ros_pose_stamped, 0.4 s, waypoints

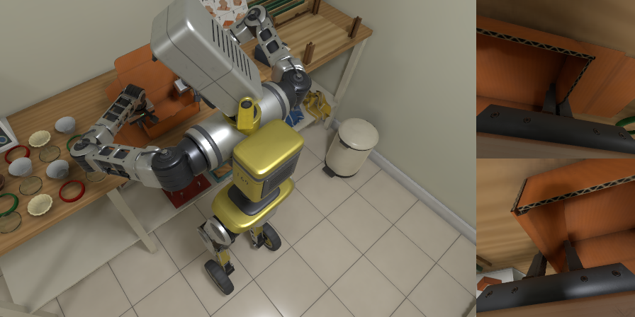R 520 -104 52, 49 1 -87, 1 100 1, 32. L 507 122 20, 21 0 -98, 1 100 1, 3. Base. Camera -356 372 1007, 40 -37 -84, -66 -75 2
right_pose: {position: {x: 0.5202, y: -0.1036, z: 0.0519}, orientation: {x: 0.007, y: 0.968, z: 0.006, w: 0.251}}
right_gripper: {position: 0.0322}
left_pose: {position: {x: 0.5069, y: 0.1222, z: 0.0204}, orientation: {x: 0.006, y: 0.994, z: 0.002, w: 0.108}}
left_gripper: {position: 0.0031}
base: {forward: 0.0000, left: 0.0000, turn_left: 0.000}

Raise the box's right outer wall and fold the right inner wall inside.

right_pose: {position: {x: 0.5215, y: -0.1066, z: 0.0292}, orientation: {x: 0.004, y: 0.968, z: -0.002, w: 0.252}}
right_gripper: {position: 0.0202}
left_pose: {position: {x: 0.5056, y: 0.1237, z: 0.0060}, orientation: {x: 0.008, y: 0.994, z: 0.008, w: 0.105}}
left_gripper: {position: 0.0003}
base: {forward: 0.0000, left: -0.0001, turn_left: 0.000}
